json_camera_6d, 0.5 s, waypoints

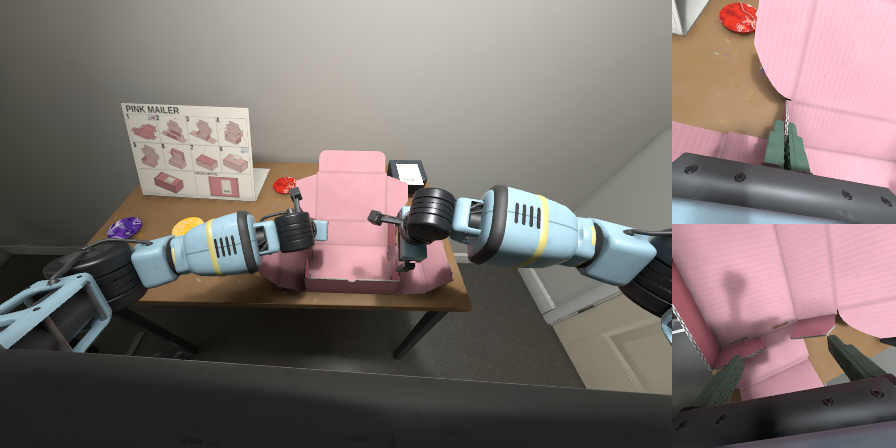R 162 55 593, 1 34 94, 7 -94 34, 107. L -71 12 667, 4 -2 100, 100 5 -4, 3. Base. Camera 1372, 0 -65 -76
{"right": {"position": [0.162, 0.055, 0.593], "rotation": [-0.998, -0.061, 0.034, 0.069, -0.938, 0.338], "gripper": 0.107}, "left": {"position": [-0.071, 0.012, 0.667], "rotation": [0.046, -0.999, -0.020, 0.998, 0.046, -0.042], "gripper": 0.003}, "base": [0.000, 0.000, 0.000]}

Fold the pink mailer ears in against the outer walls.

{"right": {"position": [0.163, 0.063, 0.603], "rotation": [-0.997, -0.063, 0.045, 0.074, -0.947, 0.312], "gripper": 0.108}, "left": {"position": [-0.067, 0.043, 0.657], "rotation": [0.057, -0.998, 0.010, 0.996, 0.056, -0.066], "gripper": 0.005}, "base": [0.000, 0.000, 0.000]}
